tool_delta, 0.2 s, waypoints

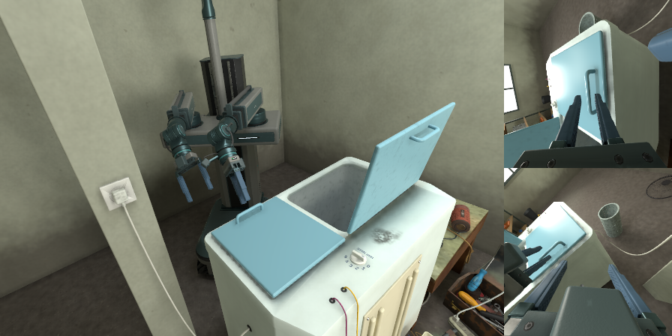R -229 496 764, 37 67 -65, -87 49 0, 80. L -73 501 713, 31 69 -66, -42 72 55, 26. Camera 1368, -5 48 88, 100 10 0

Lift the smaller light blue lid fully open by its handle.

R500500500499499499500 L499503533483496498500
